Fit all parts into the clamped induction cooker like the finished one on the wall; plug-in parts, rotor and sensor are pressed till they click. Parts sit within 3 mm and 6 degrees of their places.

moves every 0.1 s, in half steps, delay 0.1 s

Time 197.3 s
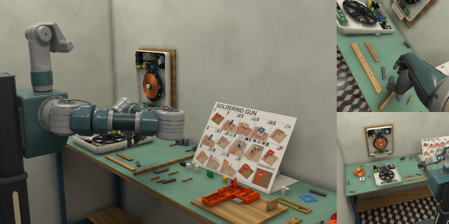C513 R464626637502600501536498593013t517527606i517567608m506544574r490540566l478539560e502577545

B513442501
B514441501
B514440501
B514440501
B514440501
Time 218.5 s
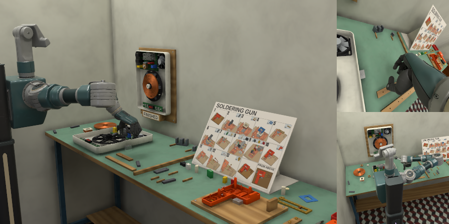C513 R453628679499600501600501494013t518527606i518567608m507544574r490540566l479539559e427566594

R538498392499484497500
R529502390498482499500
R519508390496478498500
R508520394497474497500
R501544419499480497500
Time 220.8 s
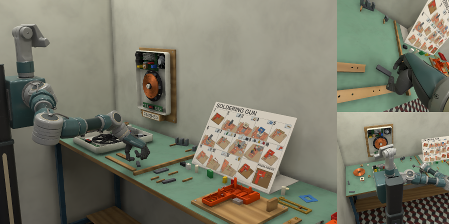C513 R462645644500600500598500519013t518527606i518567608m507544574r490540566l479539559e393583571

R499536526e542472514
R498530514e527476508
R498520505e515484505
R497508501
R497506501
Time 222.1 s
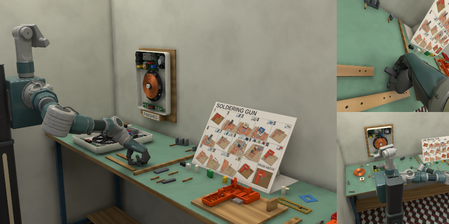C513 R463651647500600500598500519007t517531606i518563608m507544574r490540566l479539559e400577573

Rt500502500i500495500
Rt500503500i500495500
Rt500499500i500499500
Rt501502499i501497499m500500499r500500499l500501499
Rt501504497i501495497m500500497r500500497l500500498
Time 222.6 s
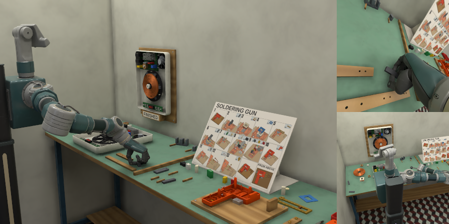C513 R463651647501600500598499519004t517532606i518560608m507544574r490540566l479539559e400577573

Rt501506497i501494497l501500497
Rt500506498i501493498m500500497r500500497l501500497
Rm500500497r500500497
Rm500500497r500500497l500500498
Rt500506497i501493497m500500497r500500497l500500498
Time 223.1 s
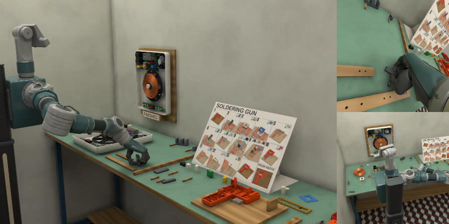C513 R463651647501600500598499519003t518533606i518559607m507544569r490540562l479539556e400577573

Rm500500497r500500497l500501498e502496501
hold
Rm500500497r500501498l500501498
hold
hold
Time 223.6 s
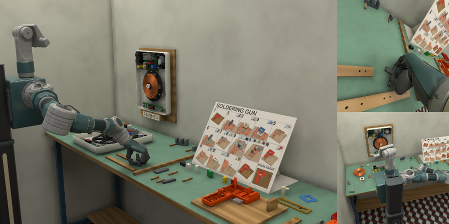C513 R463651647501600500598499519003t518533606i518559607m507544564r491541558l479540552e400577573

Rm500501498r499501499l500501499
R496500500
R496488500
R496468500r500501499l500501499
R497432501500502500500
R496406505500504500500
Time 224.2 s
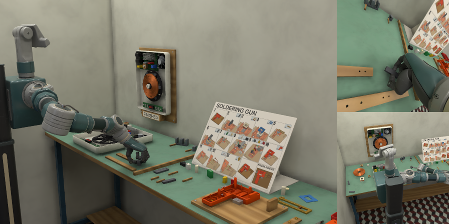C513 R463647647500600500598500519004t517533606i518559608m507545562r490542557l478542551e398577572

R490402522501512498500
R483416543501522498500
R477446562503532499500
R475476570502536501500
R474494574500538500500
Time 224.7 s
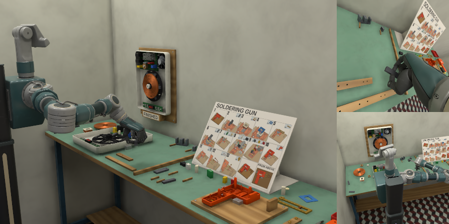C513 R459627657501600501600499501004t517533606i518559608m507545562r490542556l478542551e409574578

R473500575501540498500
R471500575503540499500e597468596
R472500573503540499500e591462604
R473498571503540499500e580462615
R472500573503540499500
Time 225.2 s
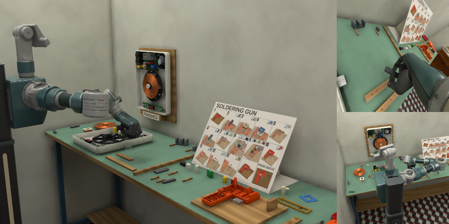C513 R452627675503600502594498466004t517533606i518559608m507545562r490542556l478542551e435565605

R472498573503540499500
R469498574502540501500e546480622
R470500572502540501500e533470622
R472500573503540499500e520460621
R473498571503538499500e508454615
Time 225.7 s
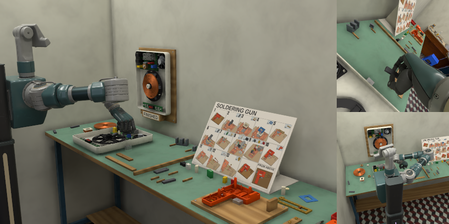C513 R445627694504600502576498435004t517533606i518559608m507545562r490542556l478542551e446558638

R473498571503538499500e498454611
R472498573503540499500e489454607
R470498572503540499500e481460606
R471498570503540499500e477472599
R473498571503538499500e480494588
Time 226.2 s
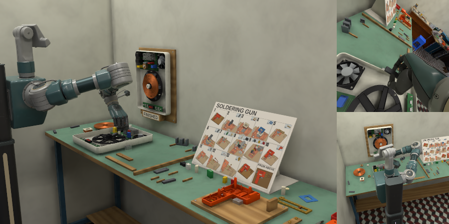C513 R438627713507600502548498412004t517533606i518559608m507545562r490542556l478542551e442547666

R473504571503538499500e482512580
R473512569503538499500
R477534556503530499500
R483556538502520501500
R492558518500510500500
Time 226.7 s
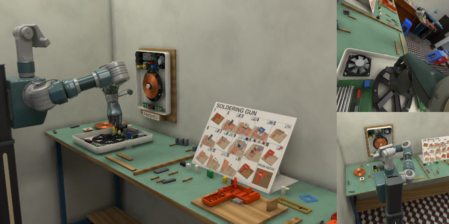C513 R432632730508600501518499402004t517533606i518559608m507545562r490542556l478542551e438553684

R498542505
R497522501
hold
hold
R498498499
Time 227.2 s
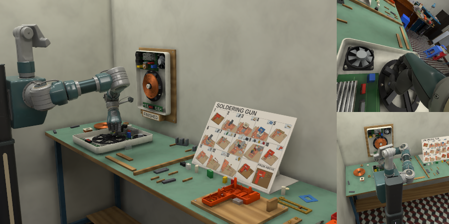C513 R432640731508600500516499401004t517533606i518559608m507545562r490542556l478542551e438557686

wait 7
R496500498
hold
hold
hold
R494506499496500498500
R494514499492500499500
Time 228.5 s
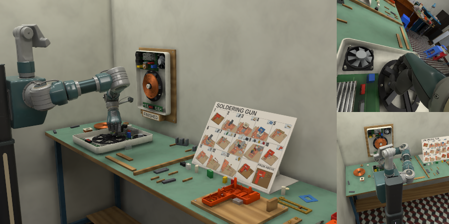C513 R432640731509600500516498401004t517533606i518559608m507545562r490542556l478542551e438557686

R494516499
R496514498496498498500t501506498i502492496r500501500
R496508498
R496506500500500500500
R496506500
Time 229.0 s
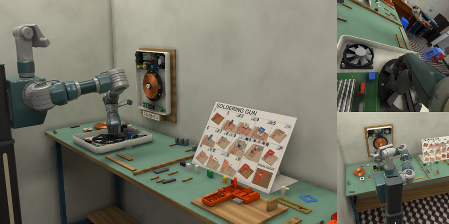C513 R431643731510599497516495401004t518533606i519559608m507545562r490543556l478542551e437559688

R494506499501500503500
R494506499499500506500
R494506499499500508500
hold
hold
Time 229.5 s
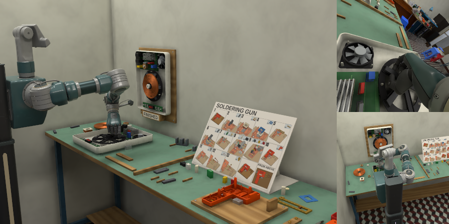C513 R431643731506600497516496401004t519533606i519559608m507545562r490543556l478542551e437560688

Rt499504499i500494497
R496504498t500501500i500498499
R496502498t500499500i500501500
Rt500498500
R496500498t500497500i500502500
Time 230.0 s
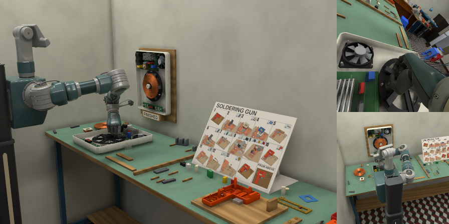C513 R431643730505600496516496401005t519533605i519560607m507545562r490543556l478542551e437560688

Rt500497500i500503500
R496498500t500494502i500506500m500499502r500499501l500499501
Rt499494501i499505500m500499506r500498504
R497498501m500498507l501498505
Rt499499500m500499507r500499507l501499504
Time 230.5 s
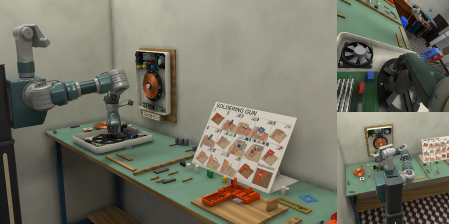C513 R430643730505600496516496401014t518526606i518566608m507543568r490541559l478541552e437560688

R497496501t499501500i499501500m499500506l501499506
R497476501r500500504l500499504
R500454496t500501500r500500502
R510440474500496500500m500500501r500500502l500500502
R520440445499492502500
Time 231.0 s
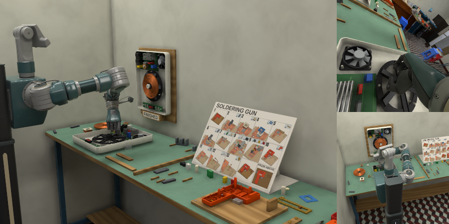C513 R431635728505600496517495402014t517527606i517567608m506543573r490541565l478539559e438555684

R532458420501488503500e522462416
R537480407501486503500e522474407
R540494402501484503500e519484399
R542498402500484500500
R542500401500486500500
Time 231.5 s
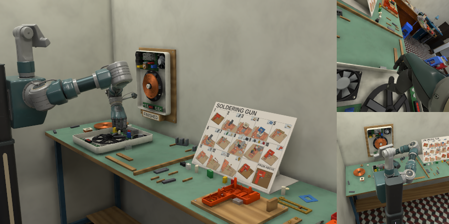C513 R442630705504600498530497405013t517527606i517567608m506543574r490541566l478539559e444548658

R542500401499488502500
R542498401499490502500
R542498402500492500500
R542498402500494500500e479508390
R542500402500494500500e473512394
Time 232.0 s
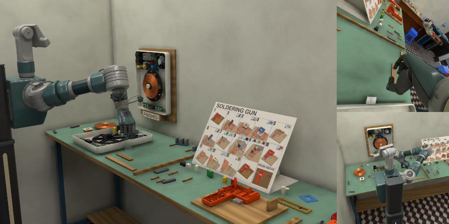C513 R454630679502600499538499408013t517527606i517567608m506543574r490541566l478539559e442550629

R543498403498494499500
R543498403498494499500e461540391
R544500401e454556392
R542500401500496500500e447566397
R542498401500496500500e442564408
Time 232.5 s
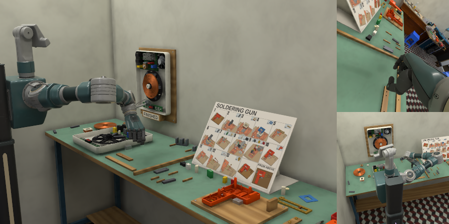C513 R466630654501600500543500410013t517527606i517567608m506543574r490541566l478539560e432561601

R542498401498496499500e442554424
R543500403499494497500e442548434
R543498403499494497500
R544498401498494499500
R544498401
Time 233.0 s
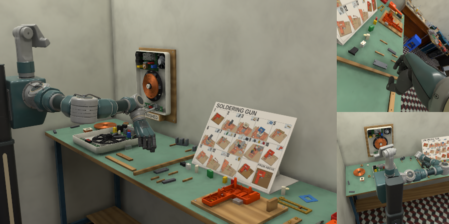C513 R478630628501600500547499412013t517527606i517567608m506543574r490541566l478539560e417573584

R542498402500496500500
R542500402500494500500
R543506403
R541516409498496499500
R530538432501496498500
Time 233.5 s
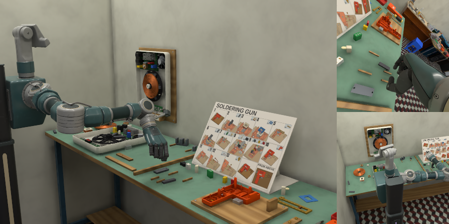C513 R490631602499600500550500414013t517527606i517567608m506543574r490541566l478539560e408578578

R518558460
R507554485
R501538498
R498520504
hold
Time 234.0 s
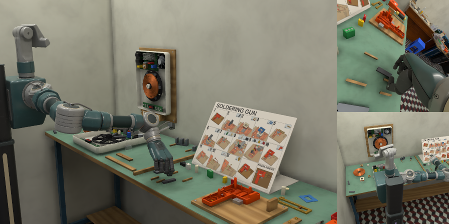C513 R493643597500600500551500414013t517527606i517567608m506543574r490541566l478539560e408577578

hold
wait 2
R510508507498498499500
R521520512500496500500
R525532513500496500500
R520536509
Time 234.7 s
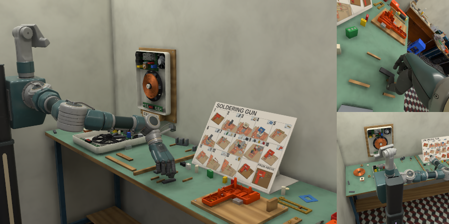C513 R496646598500600500553500415013t517527606i517567608m506543574r490541566l478539560e412575580

R511528505
R501518503
R496508500
hold
hold
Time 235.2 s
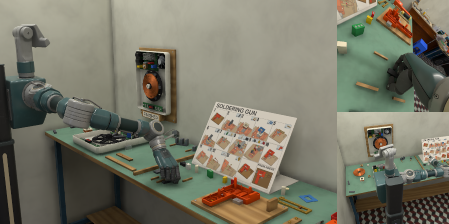C513 R498651599501600500553500415013t517527606i517567607m506543574r490541566l478539560e415574583

R496504500t500505501i500496501
hold
hold
R496504500t500503500i500495500
hold
Ri500495500
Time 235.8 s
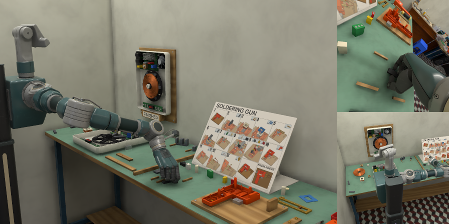C513 R498651599501600500553500415007t517531607i518563608m506543574r490541566l478539560e415574583

Rt500502500i500495501
Rt500503500
Rt500503500i500495500
Rt500500499i500499499
Rt501502498i501496498m500500499r500500498l500500499
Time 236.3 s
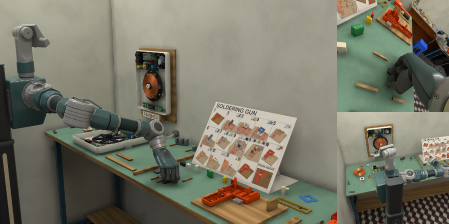C513 R498651599501600500553499415004t517533607i518560608m506543574r490541566l478539560e415574582

Rt501505497i501494497m500500497r500500497l501500497
hold
Rt500506498i501493498m500500497r500500497
Rm500500497r500500497l500500498
R495502502m500500497l500500498
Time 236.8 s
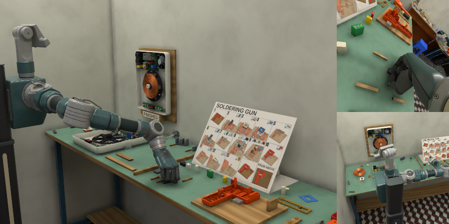C513 R498651599501600500553499415003t518534606i518560607m506543570r490541563l479540557e415574582

Rm500500497r500500497l500500498
Rt501506497i501492497m500500497l501501498
Rm500500497r500500497l500501498
hold
Rm500501498r500501498l500500498
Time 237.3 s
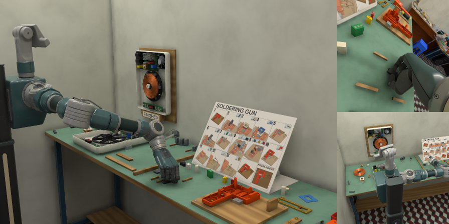C513 R498651599501600500553499415003t518534606i518560607m506543565r490540559l479540553e415574582

hold
R495494502
R495478502m500501498r499501499l500501499
R495450502
R495418502
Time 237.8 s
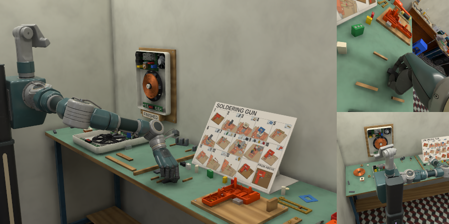C513 R498648599500600500553500415004t518533606i518559608m506545563r490542557l478541551e414574581

R489404515500502500500r500501499
R480406539500506500500
R469430565500512500500
R459460587500516500500
R451484599500518500500
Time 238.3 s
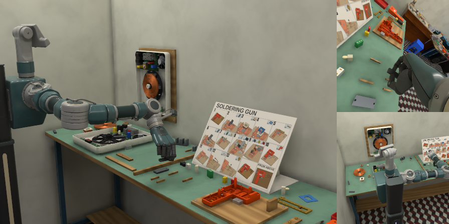C513 R493628609501600500548500412004t518533606i518559608m506545562r490543556l478541551e414573582

R450496602501520498500
R450500602501520498500
R449502604500520500500
R449500604502520501500
R449500604503520499500
